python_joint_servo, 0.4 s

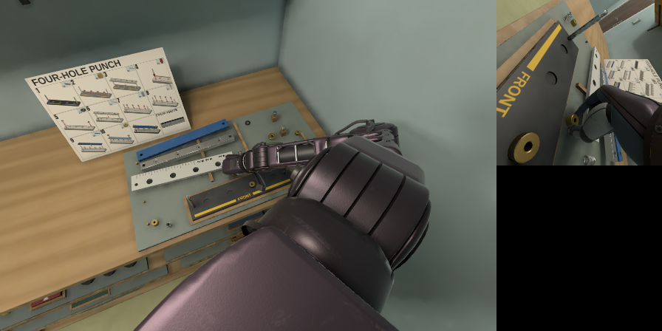R joints -5 58 -37 100 20 -23 3, 377 -291 29, 22 -26 -94, 75 66 0, 8, tips 13 24 104, 13 52 105, 5 37 58, -8 34 52, -17 33 47. Torso joints 814. Base. Head -48 60. Camera 94 -53 718, 33 -37 -87, -75 -67 0
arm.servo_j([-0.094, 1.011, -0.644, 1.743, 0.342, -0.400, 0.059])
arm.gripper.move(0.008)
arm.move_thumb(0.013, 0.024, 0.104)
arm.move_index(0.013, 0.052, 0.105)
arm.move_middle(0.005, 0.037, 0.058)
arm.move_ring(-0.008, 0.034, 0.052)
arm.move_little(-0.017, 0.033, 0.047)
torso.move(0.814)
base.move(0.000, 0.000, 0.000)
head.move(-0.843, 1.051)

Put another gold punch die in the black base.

arm.servo_j([-0.202, 1.073, -0.538, 1.866, 0.304, -0.458, 0.145])
arm.gripper.move(0.000)
arm.move_thumb(0.013, 0.029, 0.103)
arm.move_index(0.013, 0.047, 0.104)
arm.move_middle(0.005, 0.037, 0.056)
arm.move_ring(-0.008, 0.035, 0.050)
head.move(-0.841, 1.050)
